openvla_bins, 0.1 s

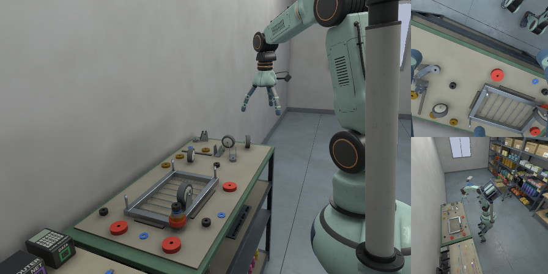R 235 -117 1109, 5 94 34, -53 31 -79, 142, tips 0 -82 147, 71 41 147, -71 41 147. Base. Camera 607, -4 -94 -34

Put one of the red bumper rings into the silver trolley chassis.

128 128 128 128 128 128 255 128 128 128 128 128 128 128 128 128 137 139 134
